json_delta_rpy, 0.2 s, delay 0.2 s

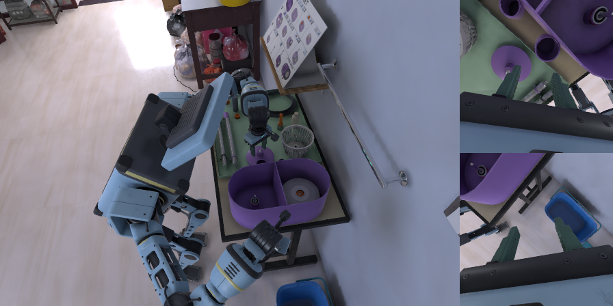R 524 -257 967, 12 35 -93, 95 -32 0, 60. L 434 179 911, 2 -1 -100, -70 -71 0, 51. Base. Camera 511 -683 1959, -15 62 -77, 99 14 -7

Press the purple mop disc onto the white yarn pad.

{"left": {"position": {"x": -0.8, "y": 33.5, "z": -30.3}, "rotation": {"roll": 0.3, "pitch": 0.8, "yaw": 1.2}}}
